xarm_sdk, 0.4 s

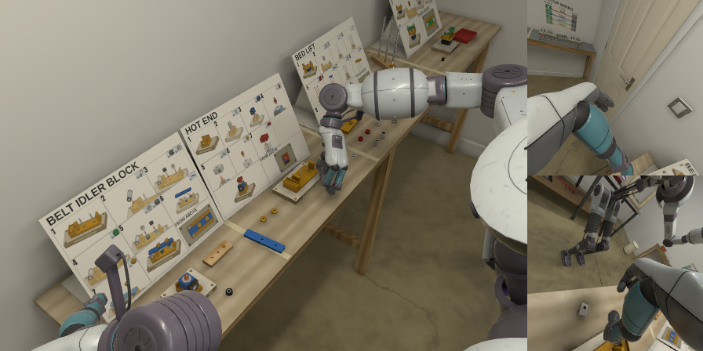R 563 -499 69, 24 17 -95, -55 83 1, 27, tips 24 25 133, 25 91 135, 9 54 93. L 697 343 425, 66 -44 -61, -42 -89 19, 119, tips 21 14 152, 30 -130 154, 6 -130 154. Base. Camera 294 543 1017, 31 -69 -65, -91 -41 0
right.set_servo_cartesian([562.5, -499.0, 69.0, 179.6, 17.3, -146.4])
right.set_gripper_position(195)
right.move_thumb(23.9, 25.0, 133.4)
right.move_index(24.6, 90.9, 134.9)
right.move_middle(8.9, 54.4, 92.5)
left.set_servo_cartesian([697.2, 343.3, 424.6, 162.7, -50.0, -11.7])
left.set_gripper_position(850)
left.move_thumb(21.4, 13.5, 151.9)
left.move_index(29.9, -129.6, 153.6)
left.move_middle(5.8, -130.1, 154.5)
base.move(0.0, 0.0, 0.0)

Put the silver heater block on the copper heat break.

right.set_servo_cartesian([549.6, -531.3, 49.6, 180.0, 17.8, -135.5])
right.move_thumb(23.9, 24.8, 133.8)
right.move_index(24.6, 90.9, 134.8)
right.move_middle(8.9, 54.4, 92.7)
left.set_servo_cartesian([697.4, 343.2, 424.4, 162.7, -50.0, -11.7])
base.move(0.0, -0.1, 0.0)
